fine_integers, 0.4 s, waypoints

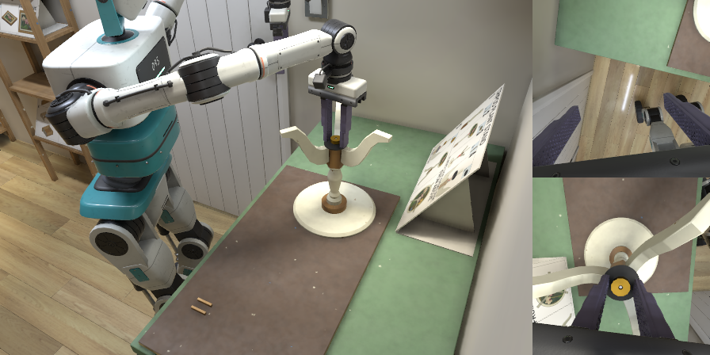R 601 -66 1050, 1 1 -100, -84 54 0, 37. L 432 297 1098, 0 0 -100, 0 -100 0, 128. Base. Camera 598 -972 1652, -15 77 -62, 99 14 -8
60132,-6596,104961,-14955,27494,41,3703,43210,29690,109841,31416,18,13,12800,0,0,0

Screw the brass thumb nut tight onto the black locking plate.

60181,-6663,104988,-25215,18624,-3,3703,43210,29684,109832,31418,17,11,12800,2,6,1
